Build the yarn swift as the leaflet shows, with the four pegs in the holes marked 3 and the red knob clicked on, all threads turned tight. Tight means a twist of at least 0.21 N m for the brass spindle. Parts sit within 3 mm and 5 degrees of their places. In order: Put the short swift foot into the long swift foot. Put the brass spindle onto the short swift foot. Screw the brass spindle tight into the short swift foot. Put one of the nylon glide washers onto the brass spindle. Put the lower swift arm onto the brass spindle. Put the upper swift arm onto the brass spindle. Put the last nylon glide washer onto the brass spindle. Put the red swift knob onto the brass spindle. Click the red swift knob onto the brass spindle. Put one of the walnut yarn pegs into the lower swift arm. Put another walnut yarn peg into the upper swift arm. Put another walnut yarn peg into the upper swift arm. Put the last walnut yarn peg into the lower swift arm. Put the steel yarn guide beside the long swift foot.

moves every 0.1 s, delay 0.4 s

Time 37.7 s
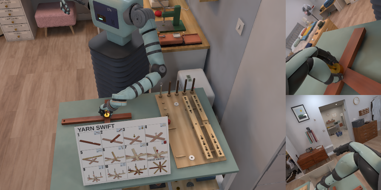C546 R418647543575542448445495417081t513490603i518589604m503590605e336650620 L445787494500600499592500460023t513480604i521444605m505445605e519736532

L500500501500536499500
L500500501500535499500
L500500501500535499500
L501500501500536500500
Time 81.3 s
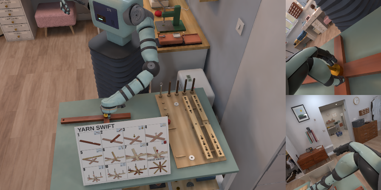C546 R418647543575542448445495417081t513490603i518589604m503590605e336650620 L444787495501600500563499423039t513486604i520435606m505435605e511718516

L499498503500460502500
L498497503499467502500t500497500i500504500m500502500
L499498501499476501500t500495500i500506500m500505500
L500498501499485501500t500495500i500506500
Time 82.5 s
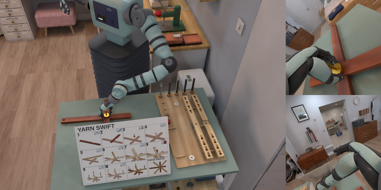C546 R418647543575542448445495417081t513490603i518589604m503590605e336650620 L444787495500600500589500545027t513480605i520441605m505441605e532718524

L501503502500516500500t504469486i498518494m499515494
L501503502500524499500e492483486
L501503501500529499500t505470487i497518494
L501503501501531499500
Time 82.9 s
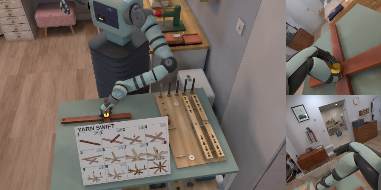C546 R418647544575542448445495417081t513490603i518589604m503590605e336650620 L444788495500600500589500545023t512478604i520443605m505442605e532718524

L501502501501531499500
L501502502501532500500
L501502502500532500500
L501502502500532500500
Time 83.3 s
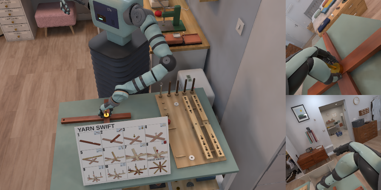C546 R418647543575542448445495417081t513490603i518589604m503590605e336650620 L444788495500600499599500513021t511477604i520443605m504443604e529711519

L501502502500532500500
L501502502500532499500
L501502502500532499500
L501502502500532499500
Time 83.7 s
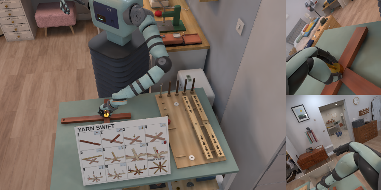C546 R418647543575542448445495417081t513490603i518589604m503590605e336650620 L444788495500600500594500467022t512477604i520443605m504444604e523713517

L501502502500533499500i498519494m501513496
L501502502500533499500
L501501502500531499500
L502501502500527499500
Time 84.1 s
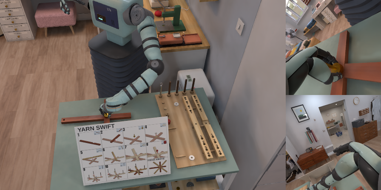C546 R418647544575542448445495417081t513490603i518589604m503590605e336650620 L444788495499600500569500427021t512477604i520443605m504444604e512716515

L502502502500523499500
L502502501500517500500
L502502501500512500500
hold
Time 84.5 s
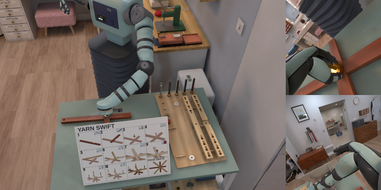C546 R418647544575542448445495417081t513490603i518589604m503590605e336650620 L444788495500600500528500404022t513478604i520443605m505444605e500716514

L502502501499502499500
hold
hold
L502502501500507500500
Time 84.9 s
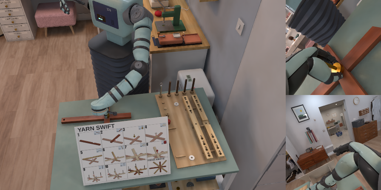C546 R418647544575542448445495417081t513490603i518589604m503590605e336650620 L444788495499600501502501400022t514478604i520443605m505444605e493716514

L502502501500513500500
L502502501500513500500t501469486
L503502501500511500500
hold
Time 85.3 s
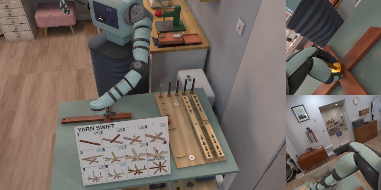C546 R418647544575542448445495417081t513490603i518589604m503590605e336650620 L444788495500600500500500400022t514478604i520443605m505444605e492716514

hold
L503501501499507499500
L502501501499513499500
L502502500500513500500
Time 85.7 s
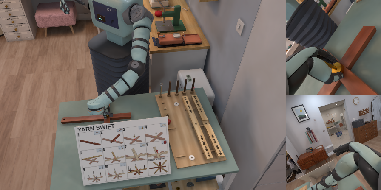C546 R418647544575541448445495417081t513490603i518589604m503590605e336650620 L444788495499600500483500401022t515478604i520443605m505445604e489716514

L502502500500511500500t499469487i498519493m500511496
hold
hold
hold
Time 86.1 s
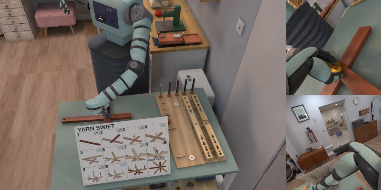C546 R418647544575542448445495417081t513490603i518589604m503590605e336650620 L444788495500600500474500404021t515478604i520443606m505445604e487716514

L502501500500507500500
L502501500500512500500
L502501501499511500500
L501501501499509500500
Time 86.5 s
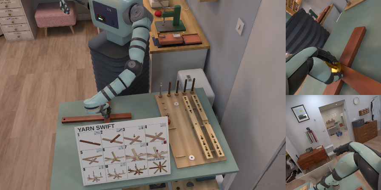C546 R418647544575541448445495417081t513490603i518589604m503590605e336650620 L444788495500600500465500406021t515478604i521443605m505445604e485716514

L502501500500506500500
hold
Lt498469486
hold
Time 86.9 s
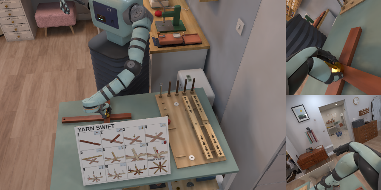C546 R418647544575542448445495417081t513490603i518589604m503590605e336650620 L444788495500600500454500411021t515478604i522443605m505445604e484716514

hold
L501501500499504500500
L501501500499508500500
L502501500500508500500t497470487
L502501500500507500500
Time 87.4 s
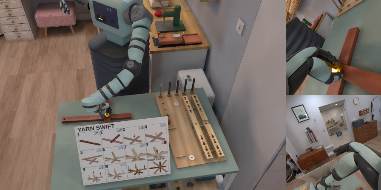C546 R418647544575542448445495417081t513490603i518589604m503590605e336650620 L444788495500600501450500413021t515478604i522443605m505445604e484716515

hold
hold
L501501500499491500500t496472489i496518494m500509497
L501501500499480500500t495476491i496516495m500507498
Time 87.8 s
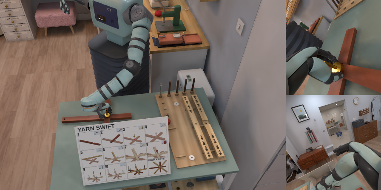C546 R418647544575542448445495417081t513490603i518589604m503590605e336650620 L444788495500600501443500418021t515477604i522443605m505445604e483716515

L501501500500476500500t496479492i497515495m500506498
L501501501500477500500t499485496i498511497m500505499e510498498
L500500502499486501500t502495499i500504499m500502499
L500498501500495501500t504501500i500499500m500501499
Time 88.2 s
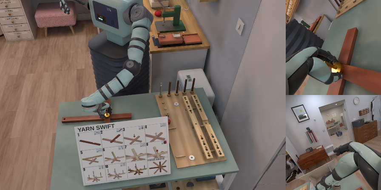C546 R418647544575542448445495417081t513490603i518589604m503590605e336650620 L444788495500600500451500413021t512477604i521443605m505445605e483716515

L499496501500499500500t505501500i500498500m500500499
L499494501t504501500i500497500m500499500
Lt502502500i500497500m500498500
Lt501506500i500494500m500494500
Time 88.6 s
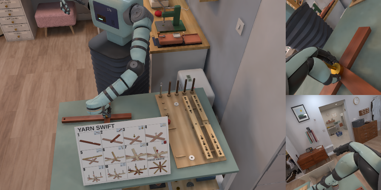C546 R418647543575542448445495417081t513490603i518589604m503590605e336650620 L445788495500600500475500403023t508478604i521444605m505443605e487715514

Lt501507500i499494500m500492500
Lt501505500i499496500m500495500
L501497502t500499501i499502500m500501501
L500490502
